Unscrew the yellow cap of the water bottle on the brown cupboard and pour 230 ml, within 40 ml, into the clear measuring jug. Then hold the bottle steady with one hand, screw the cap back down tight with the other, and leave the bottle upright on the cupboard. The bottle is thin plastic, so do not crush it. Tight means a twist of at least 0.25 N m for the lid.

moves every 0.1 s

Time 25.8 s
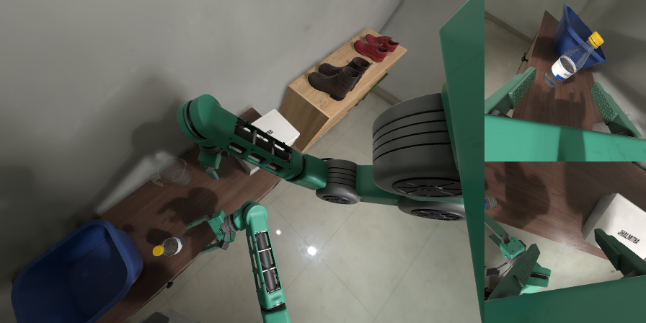C569 R479631299501600500520499598104e565604277 L456670236411531467456459580104e529633168

R467500454500496501500 L508509482477523503500
R466500455500497501500 L499513485477523503500
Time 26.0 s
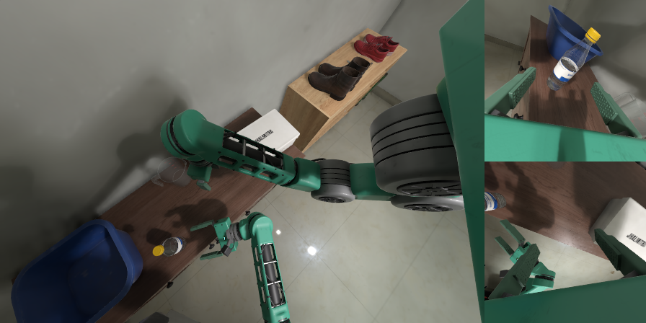C569 R473632290500600501517499599104e560604278 L457672233406525477470472591104e530633159

R466500455499497501500 L490516488477522503500
R466499455499497500500e470497496 L480518493480518503500
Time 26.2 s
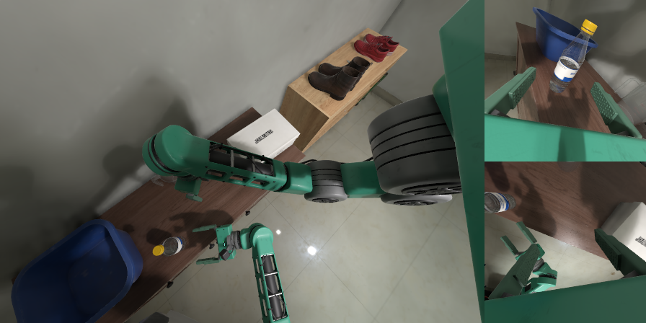C569 R466632281500600500515500599104e555605277 L455675230403520487485487598104e532632151

R466499455499496500500e470493494 L476519497484515503500
R466499455500496501500e470491491 L479515500490511502500
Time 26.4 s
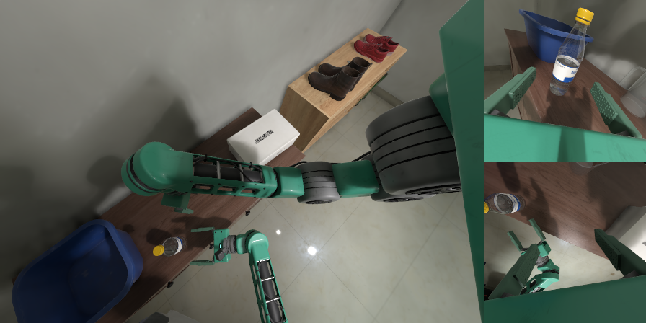C569 R460632272501600500512500599104e549603276 L450679230402518495494497600104e533632149

R467500454500496501500e470491489 L486511500494507501500
R467501455500497501500e470489488 L493505501e502502500
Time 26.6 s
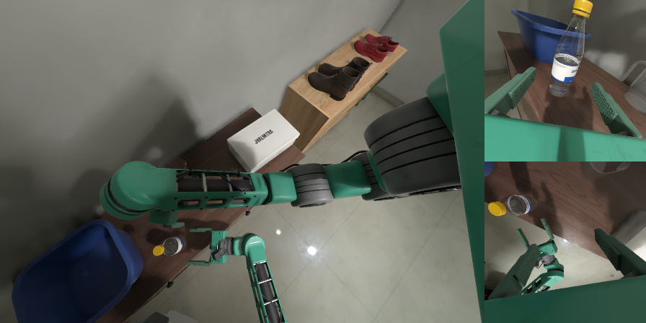C569 R455632265501600501511499599104e543601274 L448681230402517497497500600104e534632148

R466503455499497501500e469489486 Le501503500
R466507456499497501500e468493485 L499500500e500502499
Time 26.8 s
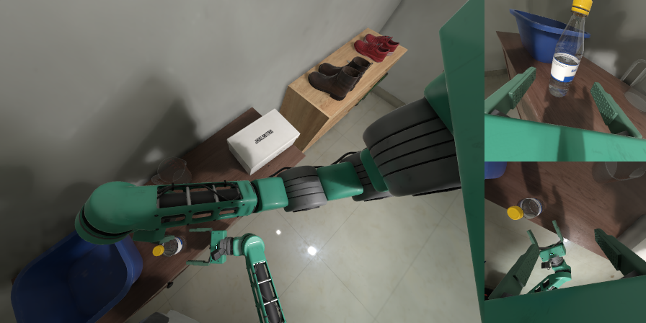C569 R449632256501600501509499600104e537598271 L447681230401517498498500600104e534632148

R467509456499497501500 Le501500499
R468513457
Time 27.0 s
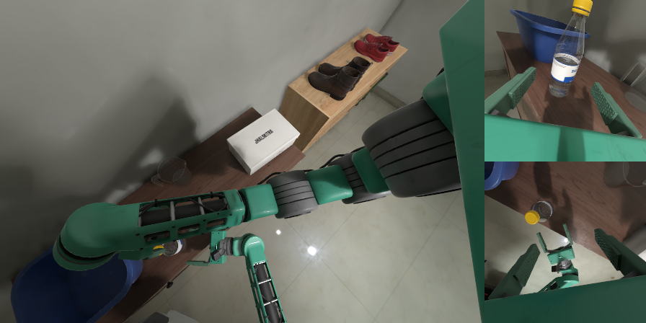C569 R441634245501600500506499600104e530597268 L447681230401517498498500600104e534632148

R469515460500498501500
R474515466500498501500
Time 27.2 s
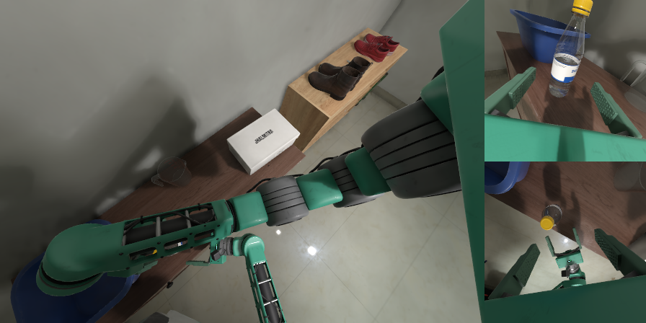C569 R435637237501600501505499600104e524597264 L447681230401517498498500600104e534632148

R478513472499498501500
R485510481
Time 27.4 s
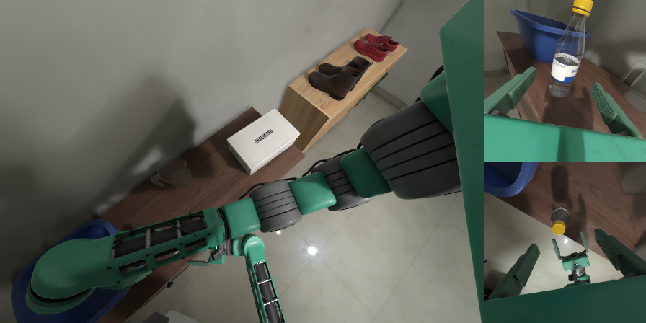C569 R432639233501600501504499600104e520596261 L447681230401517498498500600104e534632148

R490507489
hold
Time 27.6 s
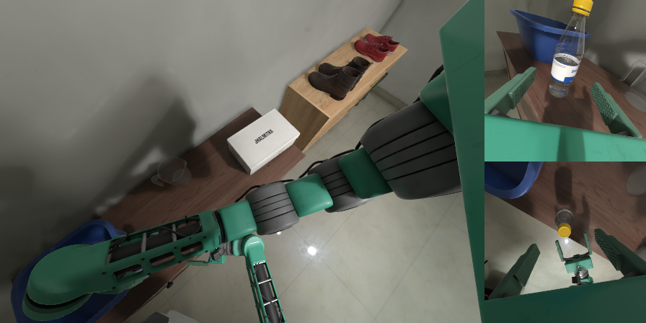C569 R430641230500600500504500600104e518596260 L447681230401517498498500600104e534632148

R498501499
hold
hold
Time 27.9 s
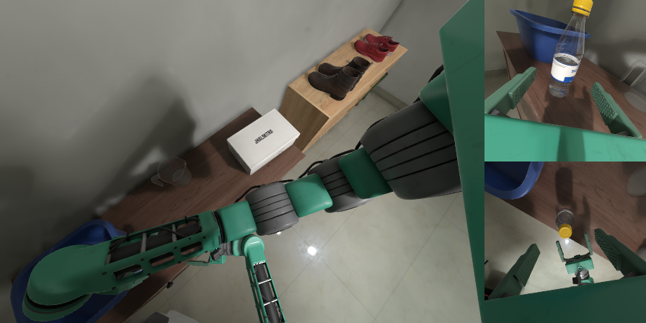C569 R430641229500600500504500600104e517596259 L447681230402517498498500600104e534632148

R500503501500500500460 L495501500
R500507501500500500460 L489502500
